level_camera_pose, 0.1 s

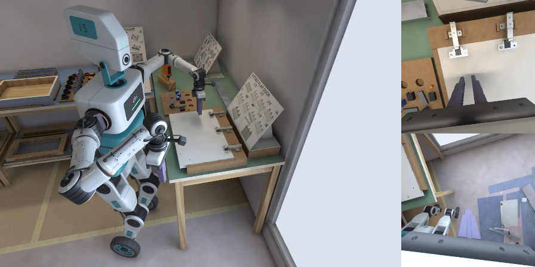R -139 749 632, 0 100 0, -19 0 -98, 0. L 0 932 1340, 1 100 0, 21 0 -98, 21. Base. Camera 1028, 1 64 77, 100 -1 0
R465687408500600500481500402000 L500733585501600500521500402021 B500500500

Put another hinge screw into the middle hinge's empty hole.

L491733594500600500521500402021
